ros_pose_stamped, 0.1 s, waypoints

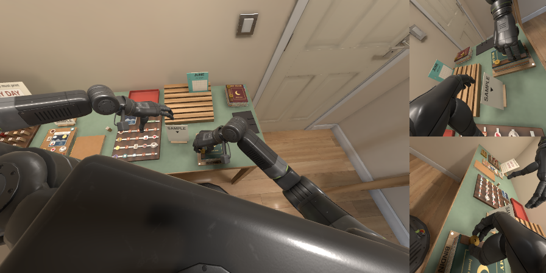R 282 96 78, 1 0 -100, -13 99 0, 15, tips 19 33 123, 24 66 126, 6 61 124, -10 41 57, -21 40 52. L 307 315 163, 0 0 -100, -73 68 0, 96, tips 15 23 117, 21 -117 118, 4 -118 119, -13 -118 115, -28 -115 94. Base. Head 17 62. Camera 52 22 669, 45 14 -88, 29 -96 0
right_pose: {position: {x: 0.2824, y: 0.0958, z: 0.0776}, orientation: {x: -0.067, y: 0.998, z: 0.002, w: 0.003}}
right_gripper: {position: 0.0154}
right_thumb: {thumb_x: 0.0186, thumb_y: 0.0333, thumb_z: 0.1233}
right_index: {index_x: 0.0236, index_y: 0.0662, index_z: 0.1255}
right_middle: {middle_x: 0.0056, middle_y: 0.0612, middle_z: 0.1241}
right_ring: {ring_x: -0.0096, ring_y: 0.0408, ring_z: 0.0571}
right_little: {little_x: -0.0215, little_y: 0.0405, little_z: 0.0518}
left_pose: {position: {x: 0.3074, y: 0.3148, z: 0.1625}, orientation: {x: 0.399, y: -0.917, z: 0.000, w: 0.000}}
left_gripper: {position: 0.0960}
left_thumb: {thumb_x: 0.0150, thumb_y: 0.0233, thumb_z: 0.1171}
left_index: {index_x: 0.0210, index_y: -0.1170, index_z: 0.1177}
left_middle: {middle_x: 0.0039, middle_y: -0.1175, middle_z: 0.1189}
left_ring: {ring_x: -0.0125, ring_y: -0.1180, ring_z: 0.1149}
left_little: {little_x: -0.0283, little_y: -0.1149, little_z: 0.0944}
base: {forward: 0.0000, left: 0.0000, turn_left: 0.000}
head: {pan: 0.295, tilt: 1.080}

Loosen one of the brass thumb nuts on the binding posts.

right_pose: {position: {x: 0.2812, y: 0.0960, z: 0.0777}, orientation: {x: -0.206, y: 0.979, z: 0.001, w: 0.000}}
right_gripper: {position: 0.0008}
right_thumb: {thumb_x: 0.0159, thumb_y: 0.0491, thumb_z: 0.1178}
right_index: {index_x: 0.0224, index_y: 0.0545, index_z: 0.1217}
right_middle: {middle_x: 0.0058, middle_y: 0.0567, middle_z: 0.1222}
right_ring: {ring_x: -0.0097, ring_y: 0.0409, ring_z: 0.0569}
right_little: {little_x: -0.0210, little_y: 0.0400, little_z: 0.0523}
left_pose: {position: {x: 0.3067, y: 0.3157, z: 0.1623}, orientation: {x: 0.403, y: -0.915, z: 0.001, w: 0.000}}
left_thumb: {thumb_x: 0.0151, thumb_y: 0.0230, thumb_z: 0.1172}
left_index: {index_x: 0.0211, index_y: -0.1169, index_z: 0.1171}
left_middle: {middle_x: 0.0039, middle_y: -0.1183, middle_z: 0.1185}
left_ring: {ring_x: -0.0126, ring_y: -0.1179, ring_z: 0.1146}
left_little: {little_x: -0.0281, little_y: -0.1152, little_z: 0.0941}
base: {forward: 0.0002, left: 0.0005, turn_left: -0.001}
